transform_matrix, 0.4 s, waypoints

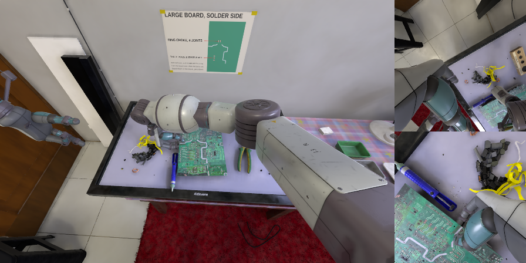R 689 90 642, 10 -85 -52, -7 51 -86, 19, tips 21 38 153, 30 78 154, 6 77 154. L 563 419 881, 2 -92 -40, 0 -40 92, 83, tips 21 14 152, 22 -125 154, 8 -54 93. Base. Head 0 52. Camera 230 0 1315, 62 0 -78, 0 -100 0
right matrix: -0.992 -0.071 0.103 0.689 -0.125 0.512 -0.850 0.090 0.008 -0.856 -0.516 0.642; gripper: 0.019; thumb: 0.021 0.038 0.153; index: 0.030 0.078 0.154; middle: 0.006 0.077 0.154
left matrix: 1.000 0.001 0.015 0.563 0.014 -0.400 -0.916 0.419 0.005 0.917 -0.400 0.881; gripper: 0.083; thumb: 0.021 0.014 0.152; index: 0.022 -0.125 0.154; middle: 0.008 -0.054 0.093
base: 0.000 0.000 0.000
head: -0.001 0.902

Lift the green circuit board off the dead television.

right matrix: -0.992 -0.074 0.098 0.689 -0.122 0.496 -0.859 0.087 0.016 -0.865 -0.502 0.639; gripper: 0.016; thumb: 0.021 0.041 0.153; index: 0.030 0.075 0.154; middle: 0.006 0.076 0.155
left matrix: 1.000 0.002 0.015 0.564 0.014 -0.400 -0.916 0.419 0.004 0.916 -0.400 0.881; index: 0.022 -0.129 0.153
